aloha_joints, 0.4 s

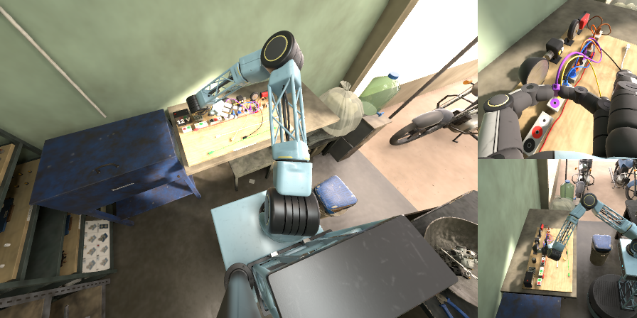R joints 23 62 54 104 69 -87 49, 822 -17 131, 46 -67 -59, -84 -54 -3, 5, tips 0 -18 156, 30 108 171, 0 11 160, -30 95 176. Torso joints 555. Camera 5 181 851, 48 -17 -86, -33 -94 0
[0.404, 1.089, 0.941, 1.814, 1.206, -1.517, 0.853, 0.03, 0.000, -0.018, 0.156, 0.030, 0.108, 0.171, 0.000, 0.011, 0.160, -0.030, 0.095, 0.176, 0.555]

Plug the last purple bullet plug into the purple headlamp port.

[0.289, 1.156, 0.809, 1.763, 1.155, -1.575, 0.876, 0.00, 0.000, -0.002, 0.147, 0.030, 0.108, 0.170, 0.000, -0.016, 0.140, -0.030, 0.094, 0.176, 0.554]
